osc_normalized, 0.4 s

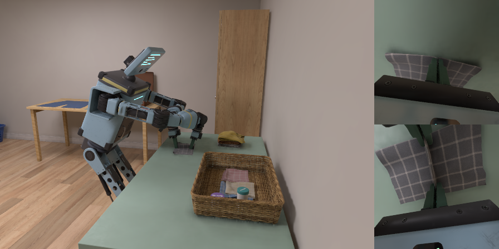R 528 -16 18, -28 -2 -96, -4 100 -1, 3. L 426 -20 16, 19 -1 -98, -2 100 -1, 3. Base. Camera 824 -1709 622, -18 95 -25, 98 19 1

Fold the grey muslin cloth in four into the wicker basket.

[0.001, 0.000, 0.127, 0.000, 0.000, 0.000, 0.99, -0.004, 0.000, 0.124, 0.000, 0.000, 0.000, 0.98, 0.000, 0.000, 0.000]
